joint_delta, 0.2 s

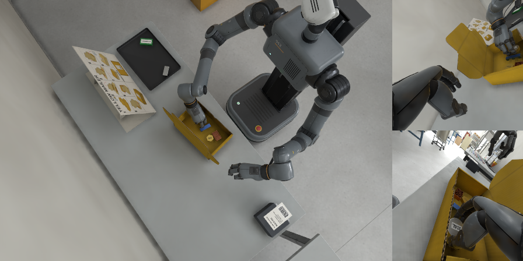R joints 29 32 -31 100 67 -77 -41, 541 -71 21, 0 0 -100, 12 99 0, 40, tips 17 14 123, 26 71 125, 6 71 124, -13 42 56. L joints 15 20 13 122 49 -86 -31, 577 270 194, 35 -9 -93, -68 66 -32, 40, tips 17 -19 123, 26 -75 125, 6 -75 125, -13 -40 67. Torso joints 614. Base. Camera 792 248 1511, -13 -18 -97, -81 58 0

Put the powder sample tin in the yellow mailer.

R499500499498499502498485t502519497i499490498m500491497r500500500 L500500500499500500500501t500501500i500500500m500500499r500500500 B500500500
